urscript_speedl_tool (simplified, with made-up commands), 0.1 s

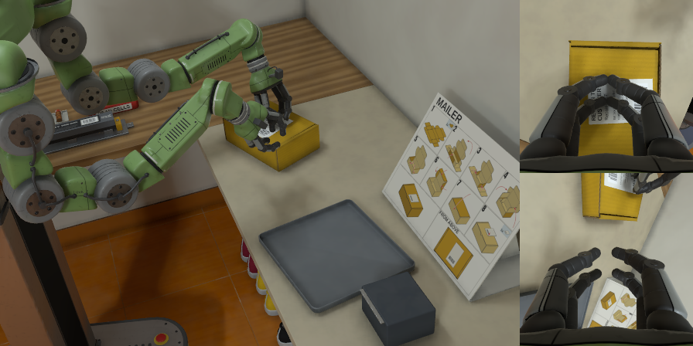R -61 959 1466, 47 76 44, 51 -65 57, 15, tips 18 -15 147, 18 16 147, -18 16 146, -18 -16 147. L -45 1032 1674, 30 88 -36, -77 0 -64, 0, tips 19 8 146, 18 -5 146, -18 -6 144, -18 7 145. Base. Camera 1134, -6 59 81, 99 10 0

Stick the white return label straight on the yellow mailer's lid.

right: speedl(in_tool([-0.005, 0.000, -0.004, 0.00, 0.00, 0.00]), a=5)
right: rq_move(225)
right: set_thumb([0.000, 0.000, 0.000])
right: set_index([0.000, 0.000, 0.000])
right: set_middle([0.000, 0.000, 0.000])
right: set_ring([0.000, 0.000, 0.000])
left: speedl(in_tool([0.016, 0.005, -0.030, 0.00, 0.00, 0.00]), a=5)
left: rq_move(255)
left: set_thumb([0.000, 0.000, 0.000])
left: set_index([0.000, 0.000, 0.000])
left: set_middle([0.000, 0.000, 0.000])
left: set_ring([0.000, 0.000, 0.000])
set_base([0.000, 0.000, 0.00])
